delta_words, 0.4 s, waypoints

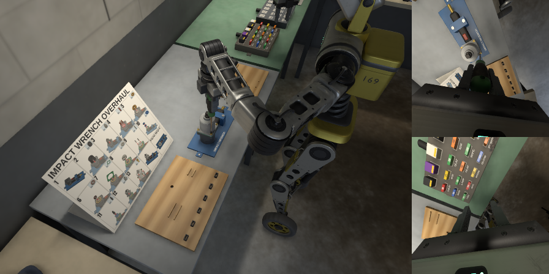R 380 721 1319, 0 100 0, 97 0 26, 46. L 19 665 661, 1 100 1, 42 0 -91, 32. Base. Camera 911, 0 79 62, 100 0 0

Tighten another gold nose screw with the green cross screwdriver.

R right 0 L down 4 away 1 ccw 9 close 32 B500500500
